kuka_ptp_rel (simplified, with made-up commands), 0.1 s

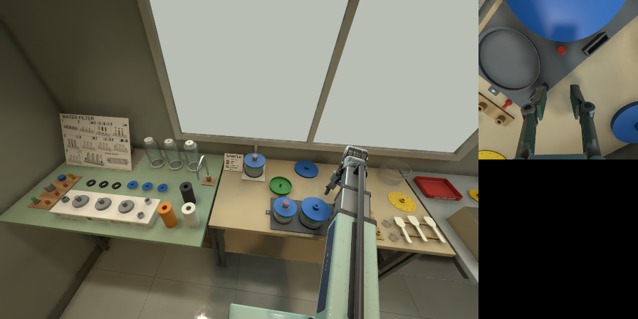R joints 18 92 82 82 2 -96 22, 628 -182 86, -7 6 -100, 65 76 0, 36. Torso joints 605. Base. Camera 38 181 801, 73 9 -67, 13 -99 0

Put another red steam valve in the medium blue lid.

PTP_REL {A1 -0.20, A2 -0.22, A3 -1.6, A4 -1.6, A5 0.02, A6 0.23, A7 0.20}
